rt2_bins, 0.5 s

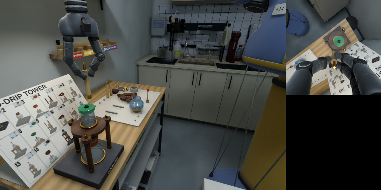R 945 -18 353, 0 0 -100, 95 32 0, 5, tips 0 -17 176, 15 11 178, -15 11 178. Base. Camera 873 518 492, -21 -89 -40, -97 23 1

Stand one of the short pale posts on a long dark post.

0 133 211 126 129 127 128 255 128 128 128 128 128 128 128 128 128 128 128 128
